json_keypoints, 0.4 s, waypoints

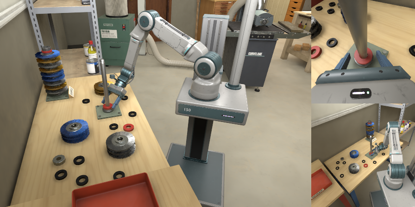R 117 -540 50, 71 -28 -64, -37 -93 0, 80. Base. Camera 1102 27 730, -82 -23 -52, -28 96 1
{"arm": {"points": [31.3, -506.4, 126.5, 135.6, -493.9, 49.9, 98.4, -586.9, 49.6]}, "base": [0.0, 0.0, 0.000]}

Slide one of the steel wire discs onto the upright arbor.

{"arm": {"points": [19.6, -441.9, 141.5, 122.3, -438.6, 64.8, 85.2, -520.8, 64.6]}, "base": [0.1, 0.0, 0.000]}
